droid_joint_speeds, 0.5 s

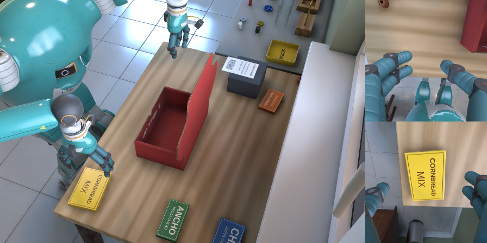R joints 134 91 -85 111 109 -93 31, 482 -291 99, 1 0 -100, 95 30 1, 107, tips 0 -63 146, 12 62 147, -12 61 147. L joints 130 76 -64 109 -67 106 -11, 464 193 161, 0 0 -100, 20 -98 0, 40, tips 0 29 146, 12 -28 147, -12 -28 146. Torso joints 301. Base. Camera 1011 -631 1000, -34 53 -78, 84 54 0

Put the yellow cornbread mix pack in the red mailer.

[-0.15, 0.06, -0.22, 0.03, -0.17, 0.30, -0.14, 0.24, 0.000, 0.002, 0.000, 0.000, -0.002, 0.000, 0.000, -0.003, 0.000, 0.00, 0.00, 0.00, 0.00, 0.00, 0.00, 0.00, 0.68, 0.000, 0.000, 0.000, 0.000, 0.000, 0.000, 0.000, 0.000, 0.000, -0.001, 0.000, 0.000, 0.000]
